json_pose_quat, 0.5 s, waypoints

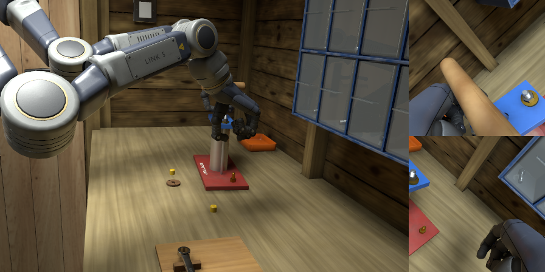R 619 -95 153, -3 3 -100, 97 25 -3, 10, tips 17 29 107, 17 65 108, 6 43 74, -10 40 66, -21 39 59. L 642 158 160, 0 0 -100, -100 4 0, 2, tips 19 -34 107, 18 -58 109, 7 -44 67, -10 -41 60, -22 -40 54. Base. Camera 429 -817 377, 17 95 -27, 99 -16 5
{"right": {"position": [0.619, -0.095, 0.153], "rotation": [0.022, -0.612, -0.791, -0.001], "gripper": 0.010, "thumb": [0.017, 0.029, 0.107], "index": [0.017, 0.065, 0.108], "middle": [0.006, 0.043, 0.074], "ring": [-0.010, 0.040, 0.066], "little": [-0.021, 0.039, 0.059]}, "left": {"position": [0.642, 0.158, 0.160], "rotation": [0.002, 0.694, -0.720, -0.001], "gripper": 0.002, "thumb": [0.019, -0.034, 0.107], "index": [0.018, -0.058, 0.109], "middle": [0.007, -0.044, 0.067], "ring": [-0.010, -0.041, 0.060], "little": [-0.022, -0.040, 0.054]}, "base": [0.000, 0.000, 0.000]}

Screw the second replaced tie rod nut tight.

{"right": {"position": [0.618, -0.094, 0.153], "middle": [0.006, 0.043, 0.073], "little": [-0.021, 0.039, 0.060]}, "left": {"position": [0.641, 0.159, 0.158], "rotation": [0.002, 0.643, -0.766, -0.001], "gripper": 0.005, "thumb": [0.019, -0.031, 0.107], "index": [0.017, -0.060, 0.109], "middle": [0.007, -0.044, 0.068], "ring": [-0.010, -0.041, 0.059]}, "base": [0.000, 0.000, 0.001]}
